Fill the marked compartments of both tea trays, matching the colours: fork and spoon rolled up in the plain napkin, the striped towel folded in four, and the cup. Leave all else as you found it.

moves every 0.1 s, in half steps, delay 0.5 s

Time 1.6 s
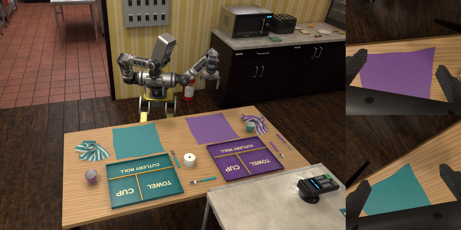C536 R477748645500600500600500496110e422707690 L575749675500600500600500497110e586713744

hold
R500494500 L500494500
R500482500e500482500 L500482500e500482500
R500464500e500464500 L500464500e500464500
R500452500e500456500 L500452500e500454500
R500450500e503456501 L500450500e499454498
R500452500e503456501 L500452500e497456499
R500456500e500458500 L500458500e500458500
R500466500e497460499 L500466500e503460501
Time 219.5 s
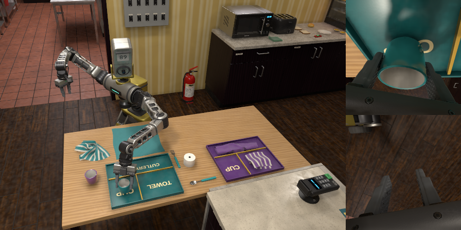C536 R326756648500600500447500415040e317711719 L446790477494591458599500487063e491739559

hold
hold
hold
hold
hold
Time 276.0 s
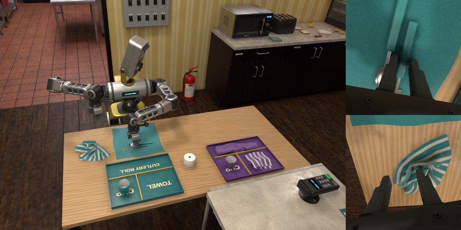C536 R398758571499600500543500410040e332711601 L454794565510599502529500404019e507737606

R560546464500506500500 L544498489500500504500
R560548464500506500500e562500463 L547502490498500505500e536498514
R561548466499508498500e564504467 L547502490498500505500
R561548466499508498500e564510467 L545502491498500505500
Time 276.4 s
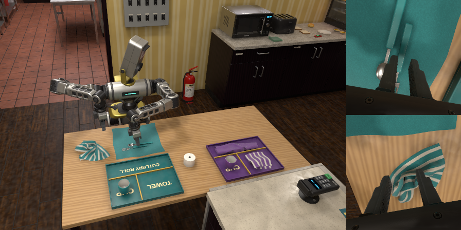C536 R408766565500600500540500408040e341710594 L458790564508600502529500404019e509735607

R562548463499506498500e566516467 L547502490
R562548463499506498500 L546502488497500504500
R557546466500506500500 L544502489498500505500
R551540469500506500495 L539500492500500504505
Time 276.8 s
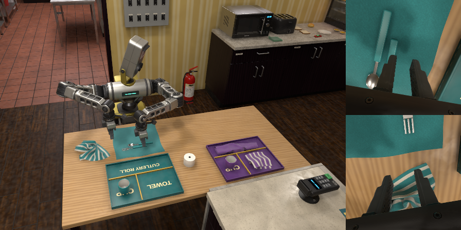C536 R420775558500600500536500407035e354710586 L467790562505600502529500404023e517735610

R538530478 L528500493499500503500
R524518486497502499495 L519500496
R512508493
hold
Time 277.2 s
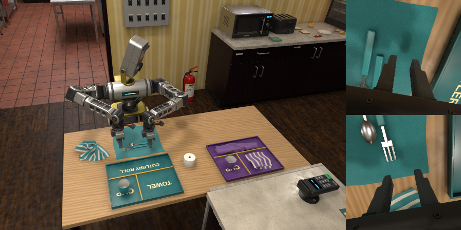C536 R433786550500600501531501405035e369715579 L477790560501600501529500404023e524737614

hold
hold
hold
hold
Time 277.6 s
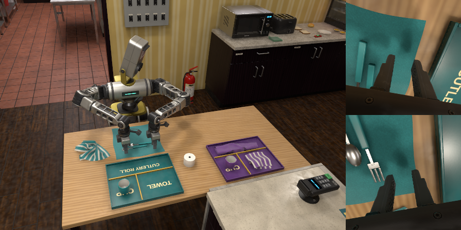C536 R439790547500600500529500404028e376718577 L481790559500600500529500404028e526737615

R500504500 L500504500
R500510500 L500510500
R498518501 L502520499
R497524499502500499500 L501526497
R499526498 L501526497
R499526498 L499526498
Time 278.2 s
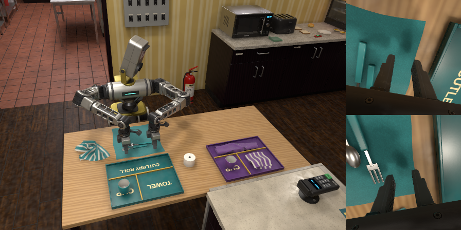C536 R439791547500600500529500404028e376718577 L481791559500600500529500404028e526737615

R500520500 L500520500
R500512500500502500500 L500512500
R500506500 L500506500
R500502500
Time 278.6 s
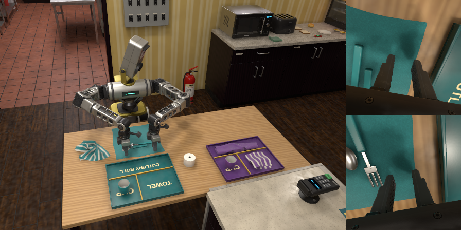C536 R439796547500600500529500404028e376720576 L481796558500600500529500404028e526740615

hold
hold
R500500500
R500504500 L500502500
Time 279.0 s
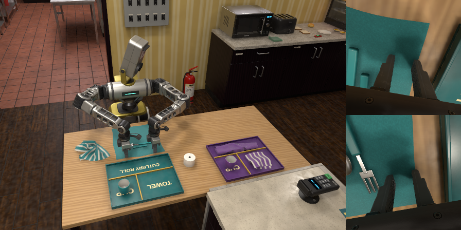C536 R439798547500600500528500404028e376722575 L481798559500600500529500404028e526742615

R500506500 L500504500
R500506500 L500504500
R500508500 L500506500
hold
R498508501500500500495 L500506500501500502495
R499508503 L499506503
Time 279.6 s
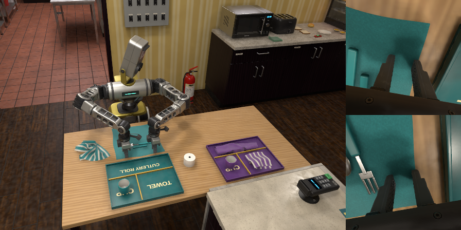C536 R439799547501600500528500404028e376722575 L481799559500600500529500404028e526742615

R498508505501500502495 L498508505500500500495
R498508505501500502495 L498508505
R497506506503498501495 L499506507502502499495
R497506506502500499495 L499508507
R497508506500500500495 L498508505503500501495
R497506506501500502496 L499508507
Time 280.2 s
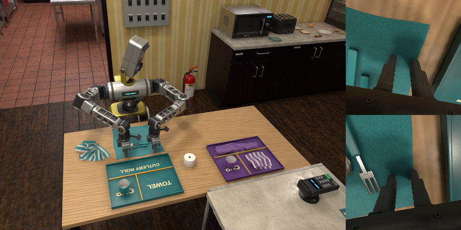C536 R439799547501600500528500404021e376722575 L481799559500600500529500404019e527742615

R497508506501500502497 L499508507502500499497
R497508506501500502497 L499508507
L501508506502500499497
R497508502501500502497
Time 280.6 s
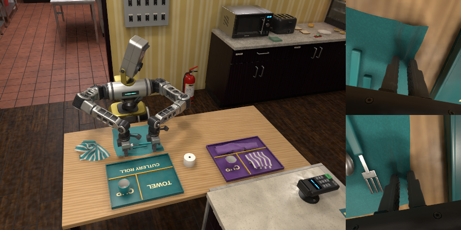C536 R439799548501600500528500404011e375721576 L481799560500600499529499404010e527742615

hold
hold
R497504502498500501504 L502504503499500498500
R497500504496500500500 L500500504496500497504
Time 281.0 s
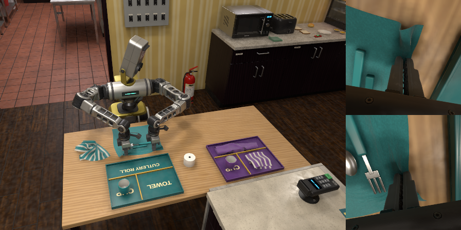C536 R439799549501600500528500404002e375721576 L480799561500600499529499404001e528742616

R497492504490500499500 L500490504491500496500
R498484505485500497500 L498482505485500494500
R499478507479500496500 L497478506480500493500
R499480510475500493500 L496478509475500491500
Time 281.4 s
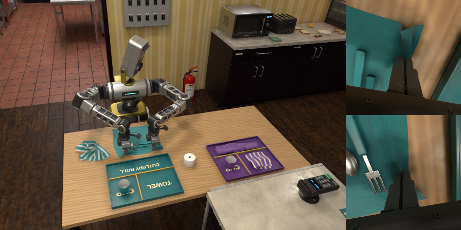C536 R439799549501600499528499404002e375721576 L480799561500600499529499404001e528742616

R497482511473498492500 L496480514473500492500
R496482514470500492500 L495480516471500493500
R495484516470500492500e482476517 L495484519472500491500
R495490519473500492500e481490511 L493488520474500490500
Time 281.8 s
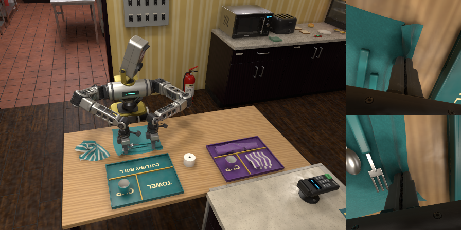C536 R438796551503599488528488405002e372716578 L480795562504599488529488405001e530739618

R495494519475500493500e486492508 L493494520475500491500
R493496520475500493500 L494498522475500493500
R494500522475500493500 L495500524476500495500
R494504522478500494500 L495504524478500494500
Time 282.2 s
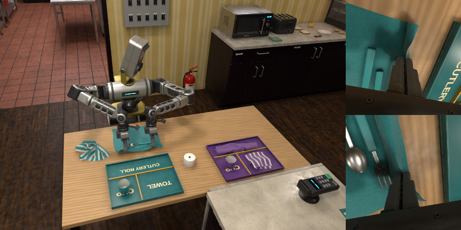C536 R438792554509594467527466410002e368710582 L479791566510594467527466410001e534736622

R495508519481500495500 L494508522480500493500e496496497
R494510517482500496500e506512490 L495512519483500494500
R495510516486500496500e501520486 L495512516486500496500
R498508513489500497500e501520486 L496512514491500496500
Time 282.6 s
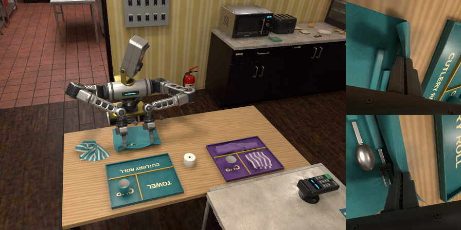C536 R436791559515584448524446419002e366708584 L477790571515584449524446419001e536735624

R498508508492500498500 L497510511494500497500
R498506505 L497506506
R499502503499500498500 L499504503497500499500
hold
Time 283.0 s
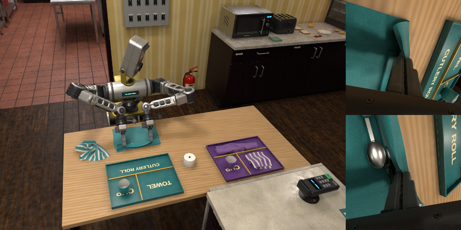C536 R435793562518578440523437426002e367710582 L476792575518577439522437426001e535735623

hold
hold
R500502500500500500514 L500500500500500500514
hold
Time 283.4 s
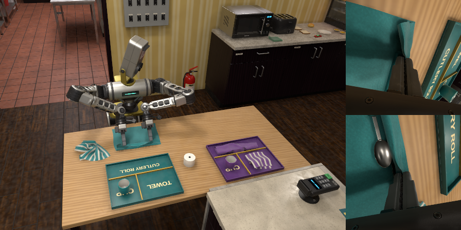C536 R435794563519575437522434428002e367712581 L476794576519575437521434428001e534736622

R500500500
hold
hold
hold
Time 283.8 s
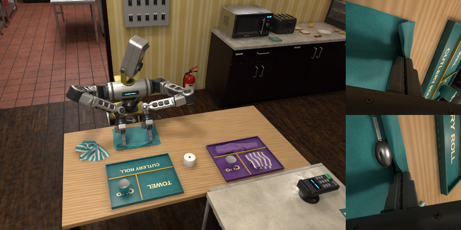C536 R435794563519575437522434428016e367712581 L476794576519575436521433428015e534736622

hold
hold
hold
hold
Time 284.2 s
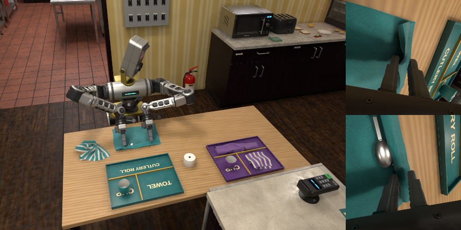C536 R435794563519575437522434428016e367712581 L476794576519575436521433428015e534736622

hold
hold
R499496503 L499496503
R498490505 L498490505
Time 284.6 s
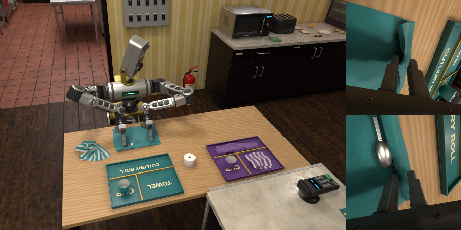C536 R435794563519575437522434428016e367712581 L475794576519575436521433428015e534736622

R497482511 L497482511
R496476518 L494476517503500501500
R492472530506502503500 L491470528508500502500
R489470543515502506505 L489470541515500506505
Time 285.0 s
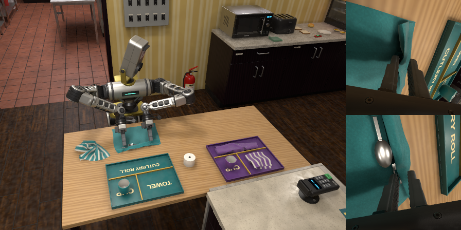C536 R435793564519575437522434428016e367712581 L475793576519575436521433428015e534736622

R485474554522500506500 L485476552523500508500
R481484561527500508500e477478524 L483484560529500507500
R481496564531500510500e482484517 L482494563532500507500
R481504564533500509504e486496508 L482504563533500509504
